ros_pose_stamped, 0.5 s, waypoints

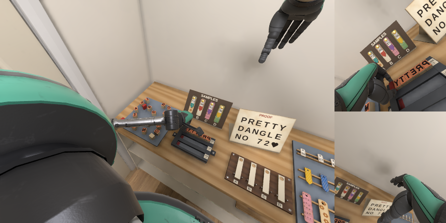R 553 52 1224, 0 0 -100, 100 0 0, 96, tips 15 -12 123, 21 106 124, 4 106 125, -13 107 122, -28 104 102. L 438 213 843, 9 0 -100, -99 -10 -9, 9, tips 15 -29 124, 16 -61 125, 7 -45 63, -11 -43 56, -22 -42 51. Base. Head 37 46. Camera 84 49 1389, 52 42 -74, 60 -80 -3
right_pose: {position: {x: 0.5529, y: 0.0520, z: 1.2245}, orientation: {x: -0.707, y: -0.708, z: 0.000, w: 0.001}}
right_gripper: {position: 0.0960}
right_thumb: {thumb_x: 0.0150, thumb_y: -0.0120, thumb_z: 0.1231}
right_index: {index_x: 0.0211, index_y: 0.1056, index_z: 0.1242}
right_middle: {middle_x: 0.0040, middle_y: 0.1063, middle_z: 0.1253}
right_ring: {ring_x: -0.0125, ring_y: 0.1067, ring_z: 0.1216}
right_little: {little_x: -0.0281, little_y: 0.1044, little_z: 0.1022}
left_pose: {position: {x: 0.4379, y: 0.2130, z: 0.8427}, orientation: {x: -0.742, y: 0.669, z: -0.034, w: 0.032}}
left_gripper: {position: 0.0093}
left_thumb: {thumb_x: 0.0148, thumb_y: -0.0286, thumb_z: 0.1238}
left_index: {index_x: 0.0158, index_y: -0.0606, index_z: 0.1250}
left_middle: {middle_x: 0.0068, middle_y: -0.0452, middle_z: 0.0627}
left_ring: {ring_x: -0.0105, ring_y: -0.0431, ring_z: 0.0557}
left_little: {little_x: -0.0221, little_y: -0.0416, little_z: 0.0506}
base: {forward: 0.0000, left: 0.0000, turn_left: 0.000}
head: {pan: 0.649, tilt: 0.801}

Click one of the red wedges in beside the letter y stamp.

right_pose: {position: {x: 0.5526, y: 0.0519, z: 1.2246}, orientation: {x: -0.707, y: -0.707, z: 0.000, w: 0.000}}
left_pose: {position: {x: 0.4380, y: 0.2129, z: 0.8440}, orientation: {x: -0.742, y: 0.670, z: -0.031, w: 0.029}}
left_gripper: {position: 0.0121}
left_thumb: {thumb_x: 0.0147, thumb_y: -0.0263, thumb_z: 0.1241}
left_index: {index_x: 0.0154, index_y: -0.0617, index_z: 0.1251}
left_middle: {middle_x: 0.0067, middle_y: -0.0445, middle_z: 0.0636}
left_ring: {ring_x: -0.0103, ring_y: -0.0425, ring_z: 0.0559}
left_little: {little_x: -0.0214, little_y: -0.0416, little_z: 0.0514}
base: {forward: 0.0001, left: 0.0000, turn_left: 0.000}
